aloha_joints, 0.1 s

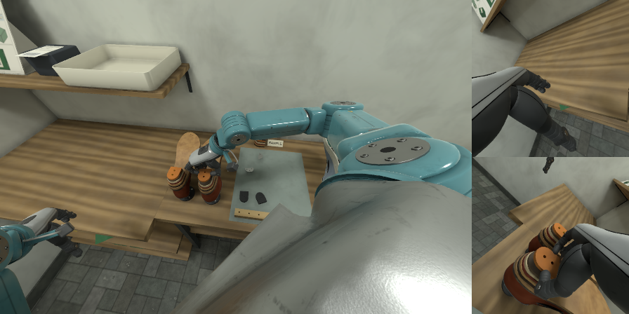R joints 53 62 -63 128 56 -58 22, 407 -182 178, -1 0 -100, 74 67 -1, 23, tips 17 21 107, 17 72 107, 6 45 63. L joints 25 9 -15 120 4 -101 17, 482 184 187, 0 0 -100, -100 0 0, 96, tips 15 12 123, 21 -106 124, 4 -106 125. Torso joints 357. Base. Head -42 49. Camera 109 -52 628, 48 -44 -76, -67 -74 0
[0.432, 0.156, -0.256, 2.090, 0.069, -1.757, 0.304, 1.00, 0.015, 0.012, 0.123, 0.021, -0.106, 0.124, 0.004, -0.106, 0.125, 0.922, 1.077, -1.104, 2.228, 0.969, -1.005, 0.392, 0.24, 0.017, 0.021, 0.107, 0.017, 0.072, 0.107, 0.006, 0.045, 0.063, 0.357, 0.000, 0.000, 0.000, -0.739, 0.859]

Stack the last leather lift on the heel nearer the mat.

[0.432, 0.156, -0.256, 2.090, 0.069, -1.757, 0.304, 1.00, 0.015, 0.012, 0.123, 0.021, -0.106, 0.124, 0.004, -0.106, 0.125, 0.914, 1.078, -1.107, 2.222, 0.962, -0.995, 0.389, 0.07, 0.017, 0.030, 0.104, 0.018, 0.063, 0.104, 0.006, 0.045, 0.063, 0.357, 0.000, 0.000, 0.000, -0.737, 0.859]
